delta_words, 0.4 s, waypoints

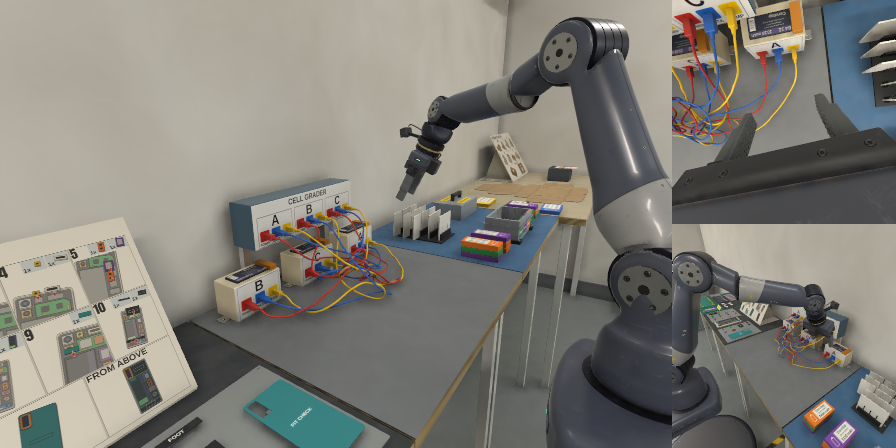R 184 204 989, -37 90 22, 50 -1 87, 75. Base. Camera 410, -1 28 96, 100 4 0

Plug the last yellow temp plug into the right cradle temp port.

R right 4 up 56 near 62 ccw 4 open 35
